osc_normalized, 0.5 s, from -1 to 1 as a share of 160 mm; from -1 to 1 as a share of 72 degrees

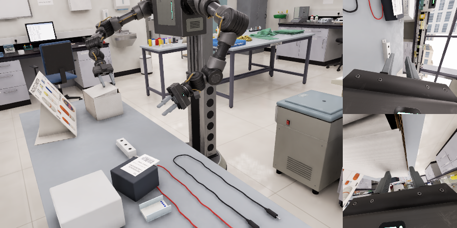R 556 23 165, -2 70 -72, -100 -2 1, 50. L 508 586 167, 92 11 -37, 39 -22 89, 30. Base. Camera 983 1519 580, -45 -81 -38, -86 51 -6

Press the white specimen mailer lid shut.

[-0.001, -0.003, -0.090, 0.001, 0.080, -0.002, 0.09, -0.038, 0.416, -0.037, -0.162, -0.075, 0.104, 0.46, 0.000, 0.000, 0.000]
